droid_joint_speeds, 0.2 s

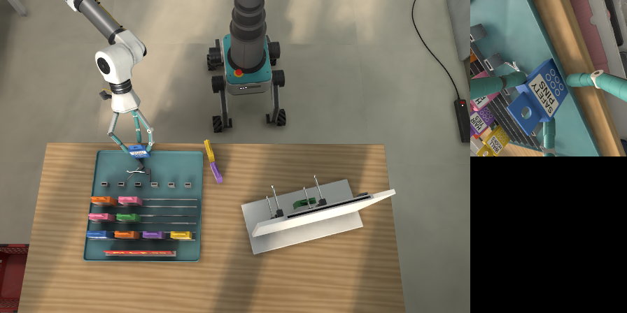R joints 120 88 -129 126 55 -53 -69, 593 -440 57, 56 0 -83, -41 87 -28, 58, tips 0 -37 199, 27 15 198, -32 20 199. Torso joints 269. Base. Camera 997 -165 1139, -30 3 -95, 10 99 0

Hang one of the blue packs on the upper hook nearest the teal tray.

[0.11, 0.03, 0.14, 0.05, 0.20, -0.18, -0.12, 0.78, 0.000, 0.005, -0.002, -0.008, 0.000, 0.000, 0.004, -0.006, -0.002, 0.000, 0.000, 0.000, 0.00]
